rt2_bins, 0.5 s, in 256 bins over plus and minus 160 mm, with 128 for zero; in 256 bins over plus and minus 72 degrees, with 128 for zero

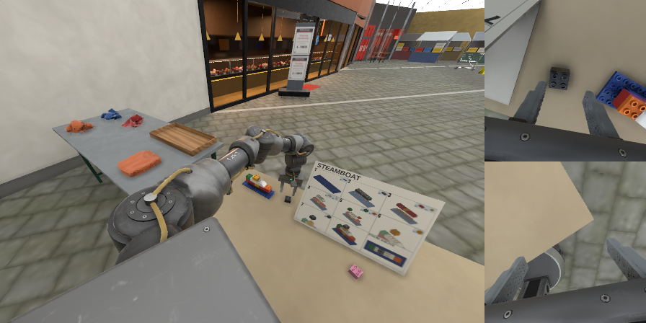R 487 -398 162, 0 0 -100, 0 -100 0, 110. L 626 438 67, -1 0 -100, -55 84 0, 52. Base. Head 56 36. Camera 99 73 694, 45 67 -59, 83 -55 0

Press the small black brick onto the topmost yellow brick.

0 128 128 128 128 128 128 0 129 126 126 128 128 131 135 128 128 128 128 128
